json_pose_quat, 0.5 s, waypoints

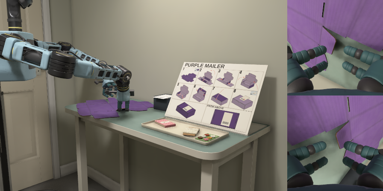R 569 -129 828, 12 50 -86, 21 83 51, 30, tips 19 -23 109, 19 23 109, -19 23 109, -19 -23 109. L 548 216 829, 18 -48 -86, -31 80 -52, 29, tips 19 23 109, 19 -23 109, -19 -23 109, -19 23 109. Base. Camera 345 -1423 1126, 24 95 -17, 97 -25 0
{"right": {"position": [0.569, -0.129, 0.828], "rotation": [0.030, 0.120, 0.956, 0.264], "gripper": 0.030, "thumb": [0.019, -0.023, 0.109], "index": [0.019, 0.023, 0.109], "middle": [-0.019, 0.023, 0.109], "ring": [-0.019, -0.023, 0.109]}, "left": {"position": [0.548, 0.216, 0.829], "rotation": [0.045, -0.176, 0.947, -0.263], "gripper": 0.029, "thumb": [0.019, 0.023, 0.109], "index": [0.019, -0.023, 0.109], "middle": [-0.019, -0.023, 0.109], "ring": [-0.019, 0.023, 0.109]}, "base": [0.000, 0.000, 0.000]}

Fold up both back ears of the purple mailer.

{"right": {"position": [0.580, -0.114, 0.803], "rotation": [0.035, 0.122, 0.956, 0.264], "gripper": 0.029}, "left": {"position": [0.561, 0.201, 0.804], "rotation": [0.049, -0.177, 0.947, -0.264]}}
